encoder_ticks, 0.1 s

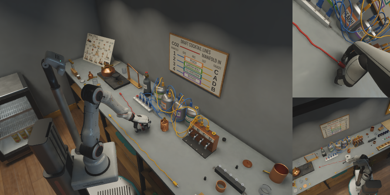R joints -52 14 136 -100 34 108, 431 306 799, 10 -15 -98, 96 27 6, 23, tips 24 34 154, 24 95 156, 8 61 104, -14 57 91, -31 57 81. Torso joints 465. Base. Camera 301 -844 2029, 12 78 -61, 98 -19 -6
1453,2209,3596,911,2440,3273,23,24,34,154,24,95,156,8,61,104,-14,57,91,-31,57,81,465,0,0,2048

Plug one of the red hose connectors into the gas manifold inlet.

1452,2196,3597,931,2441,3249,24,24,33,156,24,95,156,8,62,105,-14,57,94,-30,57,83,465,0,0,2048
